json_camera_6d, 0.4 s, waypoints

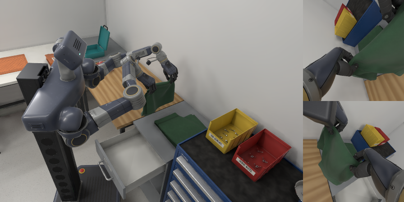R -14 -71 1305, 2 69 72, 97 15 -18, 3, tips 19 45 121, 26 63 126, 5 62 125, -13 58 122, -27 57 109. L 127 -142 1405, 16 63 76, -65 -51 56, 0, tips 24 -46 121, 22 -63 127, 4 -59 124, -12 -54 121, -27 -56 109. Base. Camera 1857, 8 -77 -63
{"right": {"position": [-0.014, -0.071, 1.305], "rotation": [0.232, -0.705, 0.670, 0.972, 0.151, -0.178], "gripper": 0.003, "thumb": [0.019, 0.045, 0.121], "index": [0.026, 0.063, 0.126], "middle": [0.005, 0.062, 0.125], "ring": [-0.013, 0.058, 0.122], "little": [-0.027, 0.057, 0.109]}, "left": {"position": [0.127, -0.142, 1.405], "rotation": [-0.742, 0.585, -0.329, -0.652, -0.515, 0.557], "gripper": 0.000, "thumb": [0.024, -0.046, 0.121], "index": [0.022, -0.063, 0.127], "middle": [0.004, -0.059, 0.124], "ring": [-0.012, -0.054, 0.121], "little": [-0.027, -0.056, 0.109]}, "base": [0.000, 0.000, 0.000]}

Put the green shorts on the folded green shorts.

{"right": {"position": [0.047, -0.068, 1.365], "rotation": [0.211, -0.711, 0.670, 0.976, 0.112, -0.188], "gripper": 0.000, "thumb": [0.021, 0.074, 0.104], "index": [0.020, 0.039, 0.116], "middle": [0.005, 0.050, 0.120], "ring": [-0.012, 0.055, 0.122], "little": [-0.027, 0.057, 0.109]}, "left": {"position": [0.198, -0.130, 1.458], "rotation": [-0.717, 0.649, -0.254, -0.649, -0.489, 0.583], "gripper": 0.000, "thumb": [0.021, -0.074, 0.104], "index": [0.020, -0.035, 0.115], "middle": [0.005, -0.050, 0.120], "ring": [-0.012, -0.053, 0.121], "little": [-0.027, -0.056, 0.109]}, "base": [0.000, 0.000, 0.000]}
